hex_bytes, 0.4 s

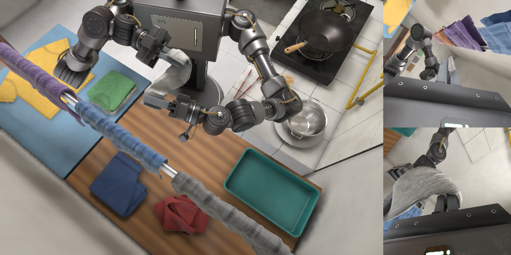R -39 540 424, 82 1 -58, 54 -38 75, 4. L -131 591 331, -95 -15 27, -1 -86 -51, 4. Base. Camera 1751, -1 93 38, 100 1 0

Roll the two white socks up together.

8007F88068017F5786FF974C9CB7EA95470FB10FFE800800800
